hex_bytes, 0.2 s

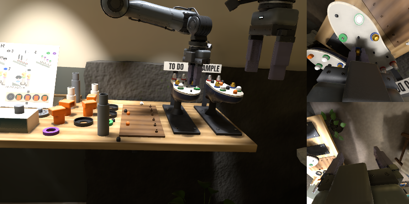R 245 60 521, 0 100 0, 8 0 -100, 94. L 167 167 909, 0 100 0, -63 0 78, 16. Base. Camera 345, 2 27 96, 100 -6 0

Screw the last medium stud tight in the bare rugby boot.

8008008008008008000008007F78017FE8009F9E8F800800800
